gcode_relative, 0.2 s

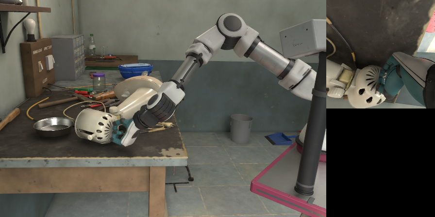R 860 363 57, 98 19 -5, -8 15 -99, 0, tips 17 37 105, 19 55 108, 7 44 67, -10 41 60. Camera 87 989 457, 62 -73 -30, -76 -65 3

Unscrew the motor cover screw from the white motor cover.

G91 G1 X-0.1 Y-0.6 Z-1.0 A-16.1 B-2.5 C1.9 S0.0
M100 (thumb) 0.9 0.9 0.6
